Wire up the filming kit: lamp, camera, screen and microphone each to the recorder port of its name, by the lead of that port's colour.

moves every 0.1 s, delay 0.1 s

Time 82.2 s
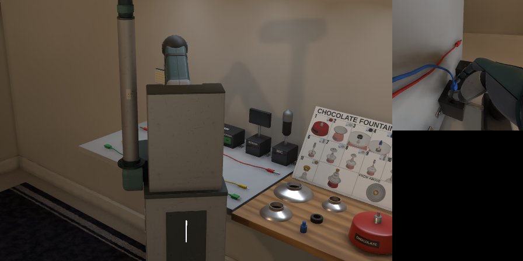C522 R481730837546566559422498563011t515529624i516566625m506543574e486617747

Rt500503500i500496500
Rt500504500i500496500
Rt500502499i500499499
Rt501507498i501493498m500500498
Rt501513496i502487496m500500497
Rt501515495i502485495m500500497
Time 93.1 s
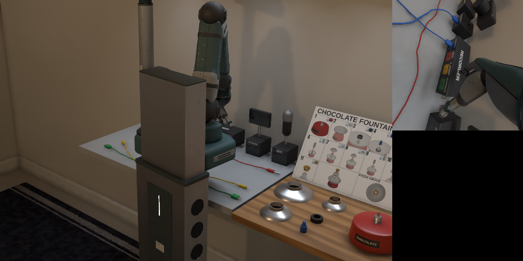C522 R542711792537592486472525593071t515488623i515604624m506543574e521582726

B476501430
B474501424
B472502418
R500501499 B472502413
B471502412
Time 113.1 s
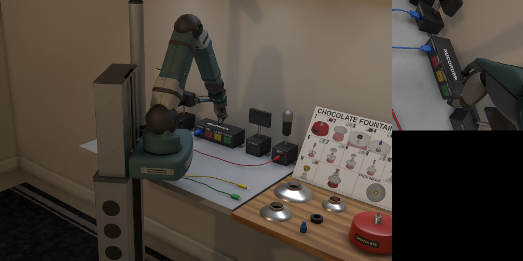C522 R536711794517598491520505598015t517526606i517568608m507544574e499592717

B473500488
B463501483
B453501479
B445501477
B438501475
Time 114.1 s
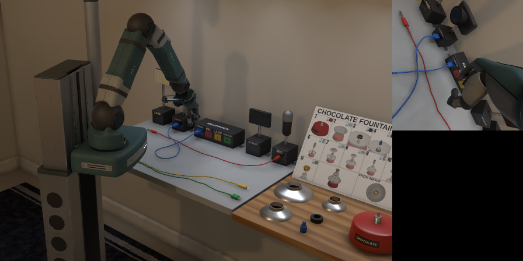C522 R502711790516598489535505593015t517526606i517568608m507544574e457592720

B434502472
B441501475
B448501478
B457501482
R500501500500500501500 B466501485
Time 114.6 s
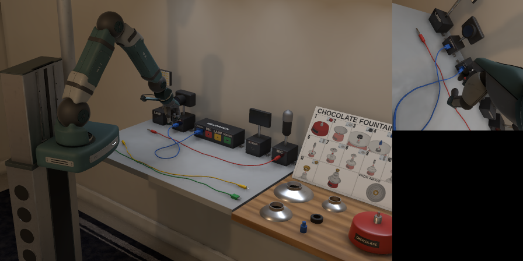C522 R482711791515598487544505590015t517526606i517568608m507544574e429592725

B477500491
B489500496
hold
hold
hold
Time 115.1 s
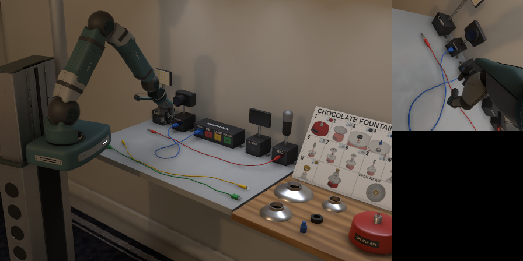C522 R477711791514598487546505589015t517526606i517568608m507544574e421592728

R500501500500500500500
hold
hold
hold
R497504506502502501500t500502500i500498500
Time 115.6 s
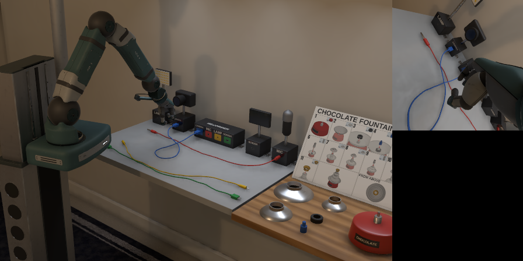C522 R477711791514598487546505589015t517526606i517568608m507544574e421592728

R495509513505505503500t500504499i500496499m500500499
R492514521508509505500t500501500i500499500m499500500
R490517527510512507500t501505498i501495498m500500499
R488519531512513508500t500499501i500500501m500500501
R487520532513513508500t500503499i500496499m500500499
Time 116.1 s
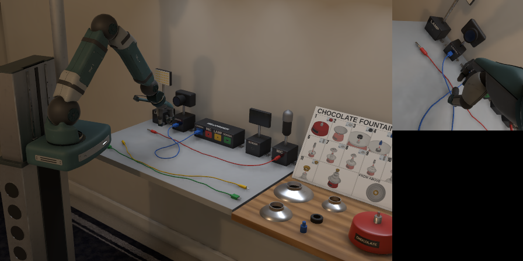C522 R473716801504600497558500582009t518530605i518564607m506544573e422596733

R487520532513513508500t500498501i500502501m500500501
R486520532512512509500
R486521531512512510500
R487520531512512510500
R488519530512512510500
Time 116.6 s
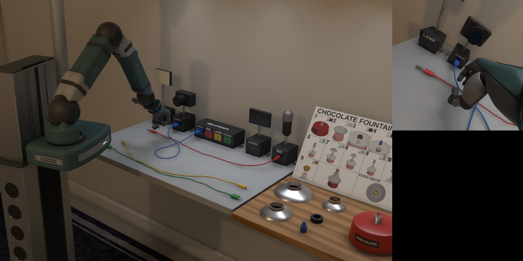C522 R466726818490598519575495566011t518529606i518565608m506544574e424605744

R489518527511511509500
R491514521509508507500
R493510515506505505500
R496505507503503503500
R498503502
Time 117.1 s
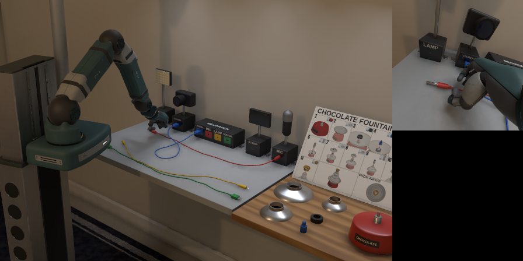C522 R461733830481592535584497554011t518528606i518565608m506544574e425613752

hold
hold
R497504506501499499500
R494509511501498500500
R493513512500498500500
R494515509500498500500
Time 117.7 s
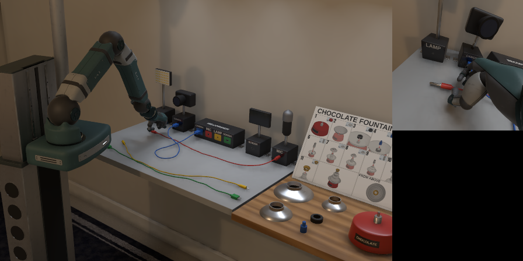C522 R460734832481591536584496554011t518528606i518565608m506544574e424616754

R495514506
R496513503500499500500
R498508502
hold
hold
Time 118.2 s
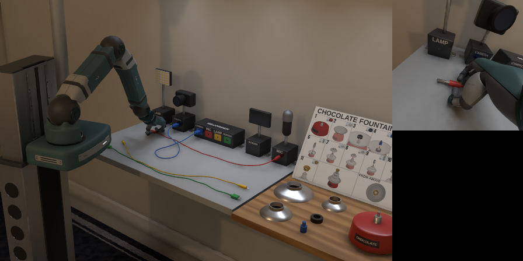C522 R458740835480591535583496556011t518529606i518565608m506544574e425620757

hold
Rt500504501i500495500
hold
Ri500495500
Rt500503500i501495500
Ri500495500
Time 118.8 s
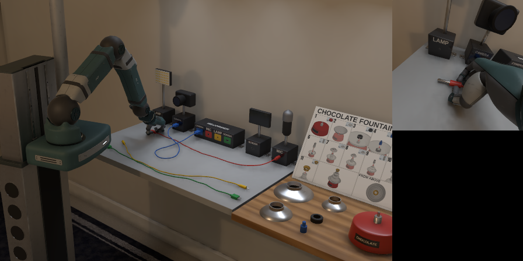C522 R457740835480591535583496556005t518532606i518560608m506544574e424620758

Rt499498500i500499499
Rt499501499i500498498m500500499
Rt500504498i501496497m500500497
Ri501495497
Rt500505498i501494498m500500497
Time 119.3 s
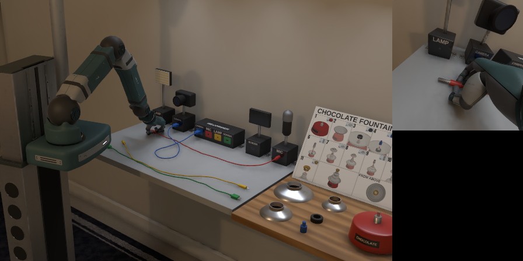C522 R457740835480591535583497556003t519533605i518558607m506544572e424621758

Rm500500497
Rt499505498m500500497
Rm500500497
R501497499t500509496i502491496m500500497
R501488499t500512494i502487493m500500497
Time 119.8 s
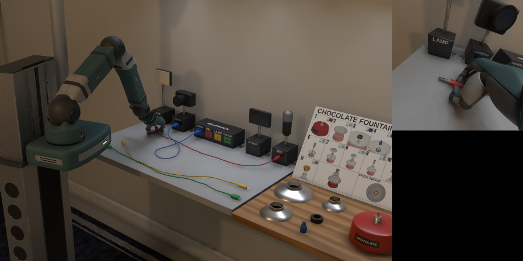C522 R457740835480591535583496556002t519534606i518558607m507544568e424621758

R504479498500502502500t501511494i502489494m500500497
R508473494500506505500t500508496i498492497m500500497
R514474489499510508500t502507497i496495498m500501498
R519480485499513510500m500501498
R522486484499515511500
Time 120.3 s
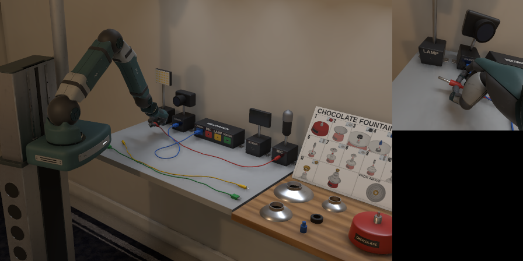C522 R461729832476590537588503548002t518534607i519557608m507544563e424613752

R522489484500516511500
R522491484500516511500
R522493483499516510500
R523495483499516510500
R522496483500516510500
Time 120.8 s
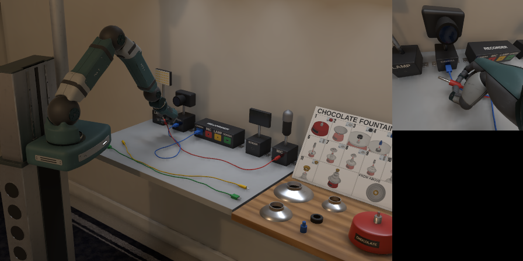C522 R472723824471585544595522521002t518534607i519557608m507545563e427608746

R522497483500516510500
R522498483500516510500
R522499484499516509500
R522500483500517509500
R521501483500517509500
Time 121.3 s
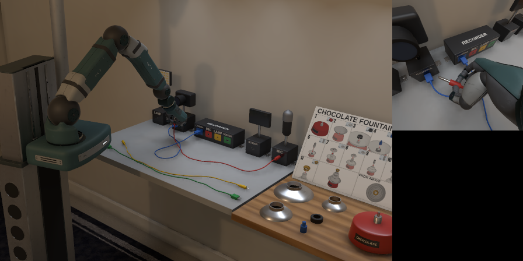C522 R483722817471580552592538493002t518534607i519557608m507545563e431608742

R521503483499517509500
R521504483499517509500
R522504483499517508500
R521505483499517508500
R521507483499517508500
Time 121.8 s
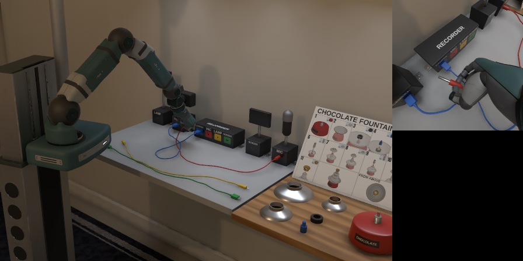C522 R494722809475576560579552467002t519534607i519557608m507545563e436609739

R521509483499518508500
R521511483499518507500
R521514485499517507500t501509495i501493496
R522518488499515506500t501510495i501492496
R520520495499511505500t501509495i501493496
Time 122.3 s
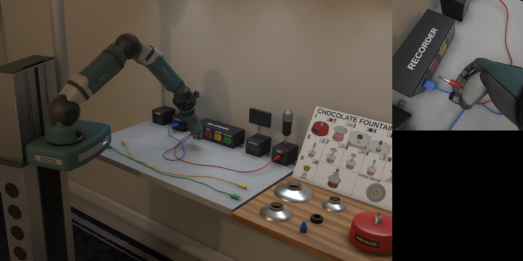C522 R505728801484574565557561445002t519534606i519557608m507545563e442614738

R516517503499506502500t501510495i502492496
R510510507t501511494i502491495
R504505505t501510495
Rt501509495i501493496
R500501500t500507496i500495497
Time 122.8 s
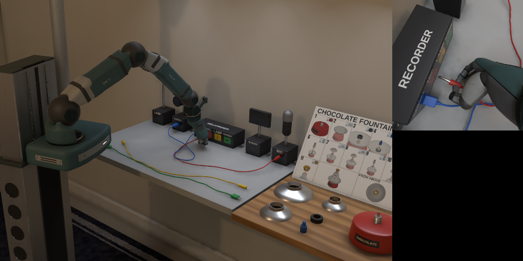C522 R511733803487574566551562440002t519534606i519557608m507545563e447622740

R500501500500500500500
R501501500499499500500
R503500501498497501500
R504500503498495501500
R504501504498495501500
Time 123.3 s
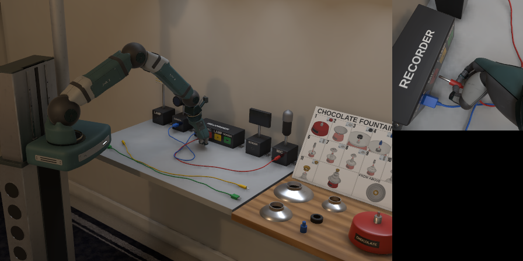C522 R511733803484575564552561441002t519534606i518558608m507545563e447623740

R504501505
R505501505
hold
R502500502500500500500
hold
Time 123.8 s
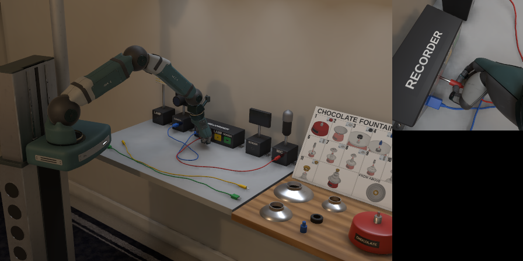C522 R513733805482576562554561441002t518534606i518558608m507545563e449626741

hold
hold
R502501502t502509495i502491496
R504501504t502511494i502489495
R505501505t501512494
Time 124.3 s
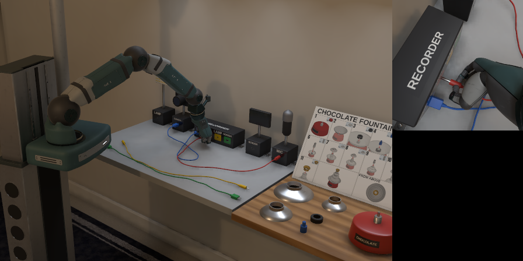C522 R514733806481576562554561442002t519534606i519557608m507545563e449627742

R506501505t501512494
R506500506500499500500t502515492i503487493
R506501506t503517490i503484491
Rt503519488i504483489
Rt504521486i505481487
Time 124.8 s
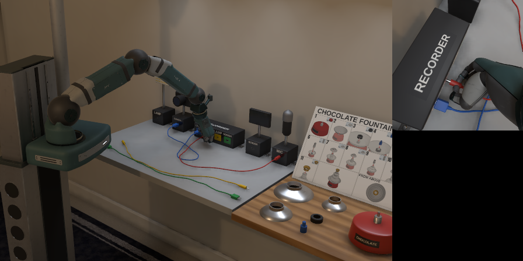C522 R516733808481576562554561442001t518534606i519557608m507545563e450630743

Rt504523484i505479485
Rt504524483
hold
R504500503
R506500506
R507501507
R507501508
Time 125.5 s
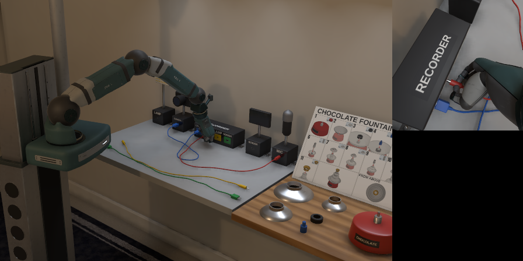C522 R516733809481576562554561442001t517535606i518557608m507545563e450631743

R506501507
R506501506
R505501505
hold
Rt504523484i505477483
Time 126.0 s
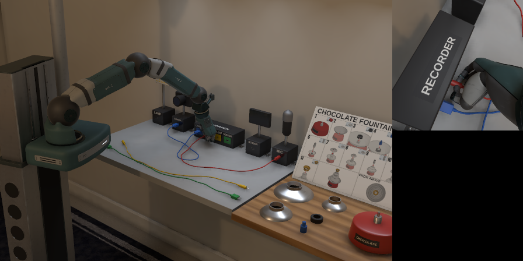C522 R518733810481576562554561442001t516535606i518557608m507545563e451634744

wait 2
R505501505
hold
R502501502
R499501498
R498501498
